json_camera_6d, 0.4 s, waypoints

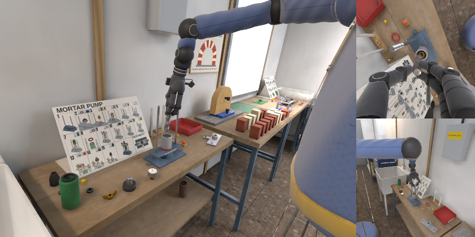R -41 -40 947, -26 86 44, 27 50 -82, 12, tips 0 -18 176, 15 16 178, -15 17 177. Base. Camera 528, 9 -94 -33
{"arm": {"position": [-0.041, -0.040, 0.947], "rotation": [0.926, 0.094, 0.367, 0.275, 0.499, -0.822], "gripper": 0.012, "thumb": [0.000, -0.018, 0.176], "index": [0.015, 0.016, 0.178], "middle": [-0.015, 0.017, 0.177]}, "base": [0.000, 0.000, 0.000]}

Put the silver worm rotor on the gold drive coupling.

{"arm": {"position": [-0.042, -0.033, 0.950], "rotation": [0.932, 0.077, 0.354, 0.286, 0.444, -0.849], "gripper": 0.000, "thumb": [0.000, -0.006, 0.171], "index": [0.015, 0.006, 0.174], "middle": [-0.015, 0.007, 0.174]}, "base": [0.000, 0.000, 0.000]}
